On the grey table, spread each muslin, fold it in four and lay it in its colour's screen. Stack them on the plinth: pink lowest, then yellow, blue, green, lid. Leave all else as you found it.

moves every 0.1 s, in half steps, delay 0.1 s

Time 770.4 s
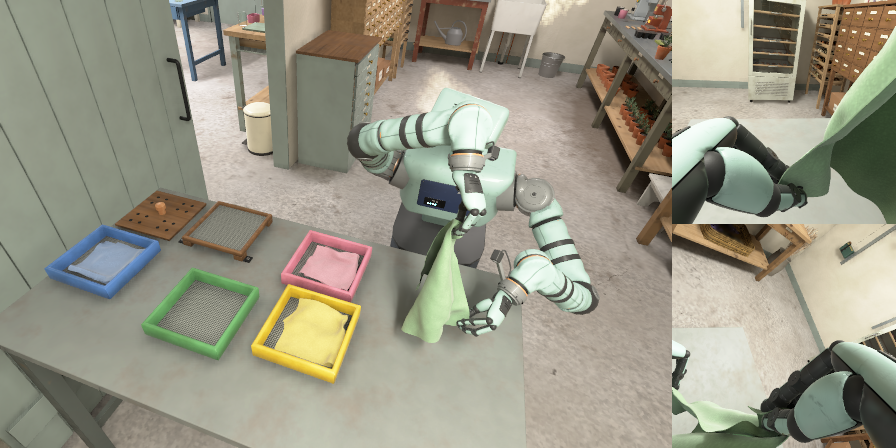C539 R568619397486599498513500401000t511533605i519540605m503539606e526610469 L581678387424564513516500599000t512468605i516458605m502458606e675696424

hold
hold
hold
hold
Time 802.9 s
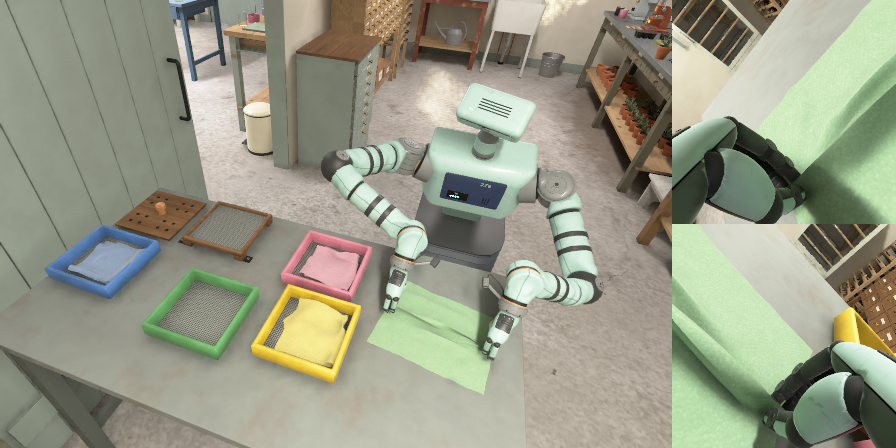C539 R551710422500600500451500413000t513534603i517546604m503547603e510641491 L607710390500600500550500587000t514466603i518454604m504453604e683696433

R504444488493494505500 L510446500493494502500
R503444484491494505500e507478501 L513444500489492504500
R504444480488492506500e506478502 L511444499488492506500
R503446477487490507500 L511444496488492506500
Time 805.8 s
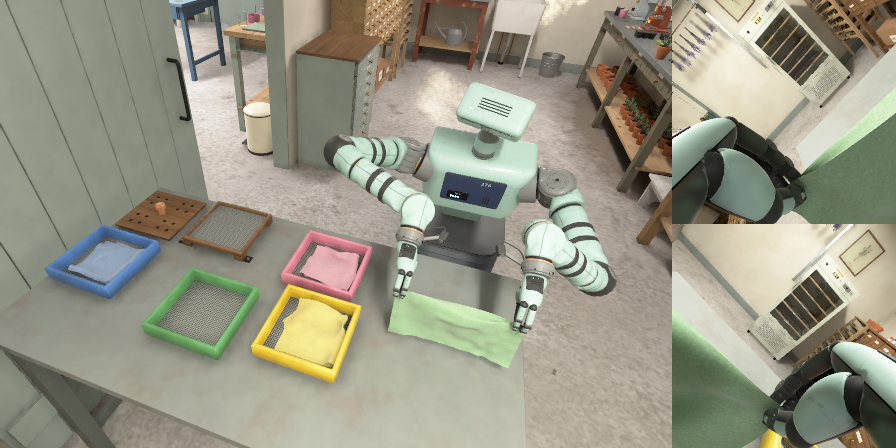C539 R548673402489595471468469410000t513535603i517546604m503547603e512631494 L609673381490595470531532590000t514466603i518454604m504453604e681681427

R499530492490500502500 L498530493490500502500
R502530504490500502500 L503530505492500504500
R508524519492500504500e494512501 L508526519492502504500
R510520529492500504500e496508502 L510522529493500502500
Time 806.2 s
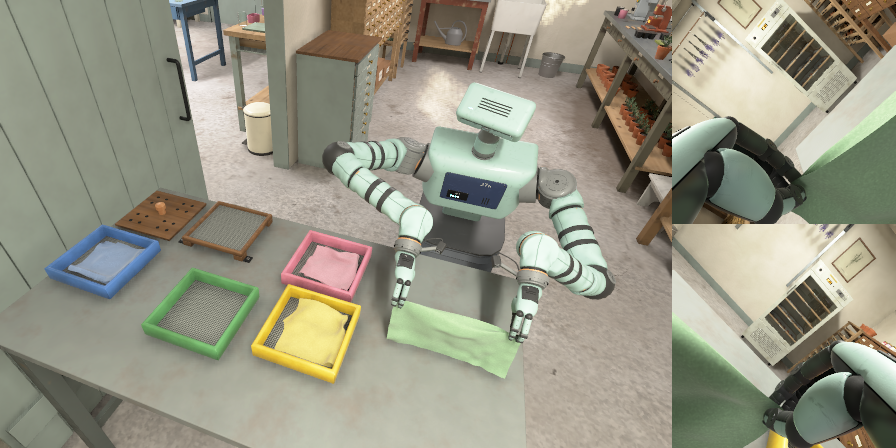C539 R548680401487593465469462413000t513535603i517546604m503546603e511636493 L609680380487593464531538587000t514466603i518454604m504453604e685688429

R510520532493500502500 L510520532496500502500
R508514525 L507514526496500502500
R506512518499500502500 L506512518
R502504510
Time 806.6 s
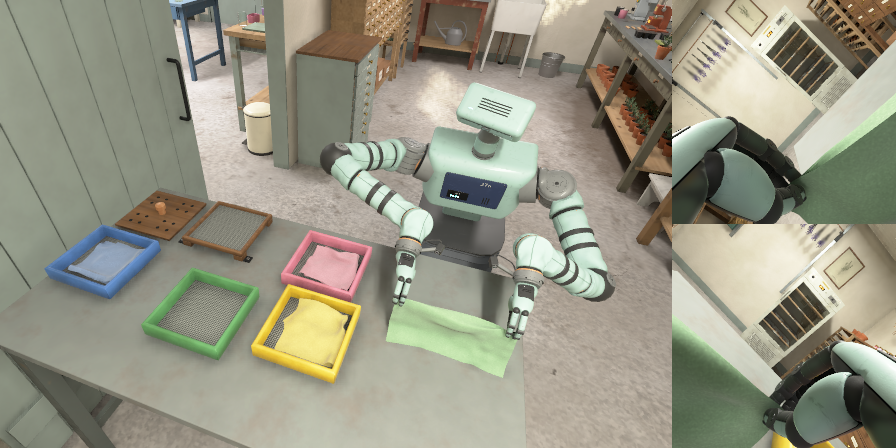C539 R550684407486591461470458414000t513535603i517546604m503547603e509637494 L611684385486591461530542586000t514466603i518454604m504453604e688692431

L502498504
hold
hold
hold
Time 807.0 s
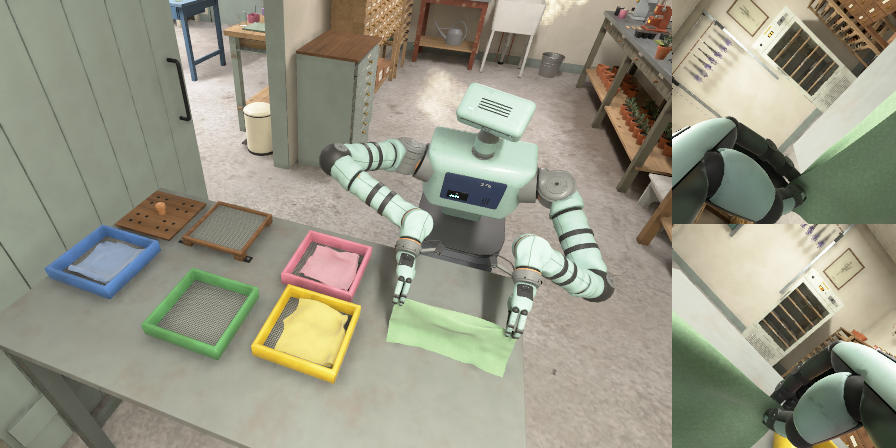C539 R550685407486591461470458414000t513535603i517546604m503547603e509637494 L611685386486591461530542586000t514466603i518454604m504453604e688692432

hold
R505504509497500500500 L504504508497500500500
R508512519 L506512518496500502500
R508520525494500501500 L510520526493500502500
R512526530493500502500 L510526532493500502500
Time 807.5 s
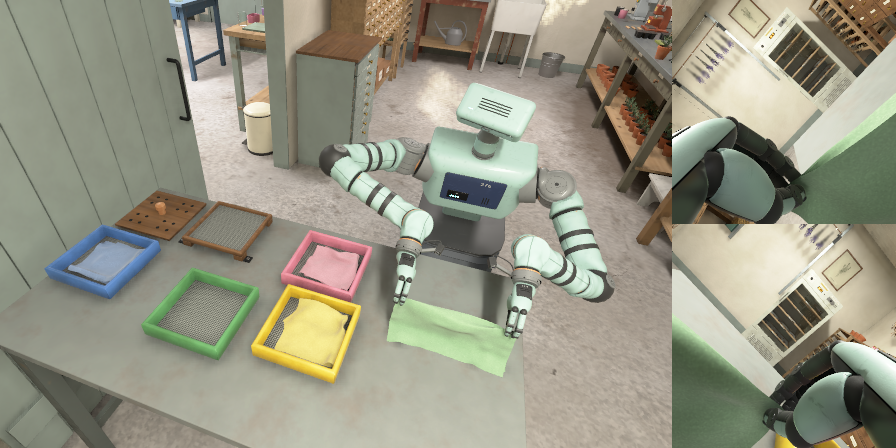C539 R551687409485590459470457415000t513535603i517546604m503546603e509638495 L611687388486590459530543585000t514466603i518454604m504453604e690694432

R512528533493500502500 L510526532493500502500
R512528533493500502500 L510526532493500502500
R512526533493500502500 L512528533493500502500
R512526533493500502500e498520496 L512528533493500502500
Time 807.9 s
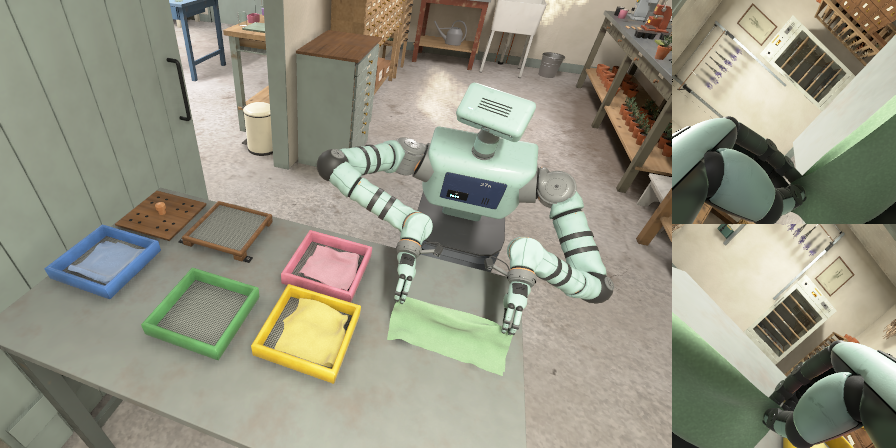C539 R553693415484588455471452417000t513535603i517546604m503546603e507643495 L614693394484587454529548582000t514466603i518454604m504453604e694700437

R512528533493500502500e499520494 L512528533493500502500
R512528533493500502500 L510526532493500502500
R512528533493500502500 L510526532493500502500
R510528532493500502500 L510528532493500502500
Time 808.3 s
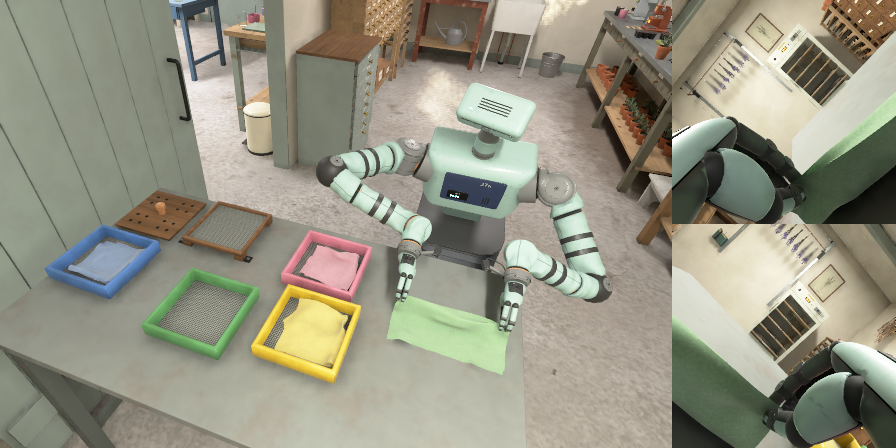C539 R556700423483584449472446421000t513535603i517546604m503546603e507650494 L616700401482584449528554579000t513466603i518454604m504453604e700706443

R510528532495500503500 L512528533494500501500e520514519
R510526532495500503500 L510526532494500501500e520512516
R510520526494500501500 L508520525496500502500e516510515
R509514518497500500500 L506512518496500502500
